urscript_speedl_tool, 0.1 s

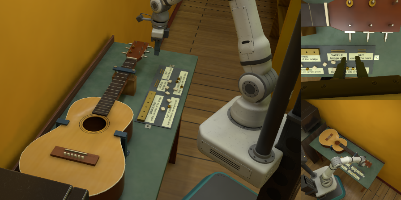R 71 803 1407, 0 100 0, 17 0 99, 22. Base. Camera 940, 3 61 79, 100 -5 0

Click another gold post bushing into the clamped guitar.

speedl(in_tool([-0.186, -0.092, 0.121, -0.01, 0.03, -0.15]), a=5)
rq_move(205)
set_base([0.000, 0.000, 0.00])
